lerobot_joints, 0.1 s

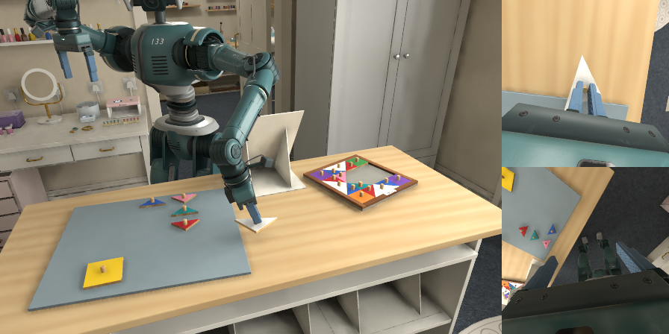R joints 118 10 -91 83 -63 97 -105, 416 18 405, 0 0 -100, 0 -100 0, 110. L joints 90 68 -121 67 -93 73 129, 403 606 74, -21 26 -94, 79 61 0, 11. Torso joints 484. Base. Camera 1074 1006 613, -76 -47 -45, -51 86 -4
{"right_j1.pos": 118.4, "right_j2.pos": 10.2, "right_j3.pos": -90.7, "right_j4.pos": 83.5, "right_j5.pos": -62.6, "right_j6.pos": 97.2, "right_j7.pos": -105.1, "right_grip.pos": 100, "left_j1.pos": 89.9, "left_j2.pos": 67.9, "left_j3.pos": -121.1, "left_j4.pos": 66.5, "left_j5.pos": -93.3, "left_j6.pos": 73.3, "left_j7.pos": 129.3, "left_grip.pos": 10, "t1.pos": 484.4, "forward.pos": 0.0, "left.pos": 0.0, "turn_left.pos": 0.0}

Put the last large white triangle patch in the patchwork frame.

{"right_j1.pos": 118.4, "right_j2.pos": 10.2, "right_j3.pos": -90.7, "right_j4.pos": 83.4, "right_j5.pos": -62.6, "right_j6.pos": 97.2, "right_j7.pos": -105.1, "right_grip.pos": 100, "left_j1.pos": 90.4, "left_j2.pos": 75.0, "left_j3.pos": -121.0, "left_j4.pos": 67.2, "left_j5.pos": -95.9, "left_j6.pos": 70.8, "left_j7.pos": 119.7, "left_grip.pos": 0, "t1.pos": 484.4, "forward.pos": -0.2, "left.pos": -0.2, "turn_left.pos": 0.0}
